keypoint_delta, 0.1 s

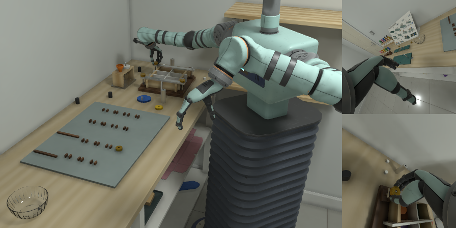R -76 740 1983, -2 100 -4, 72 5 69, 20, tips 13 23 104, 20 55 105, 5 54 105. L 74 466 825, 0 100 0, 91 0 42, 81, tips 13 10 103, 18 -89 104, 3 -90 105. Base. Camera 828, 1 48 88, 100 -2 0

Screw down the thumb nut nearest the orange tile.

R499500500512501508489499491t500504499i500498499m500498499 L499500500501500500501501500 B500500500
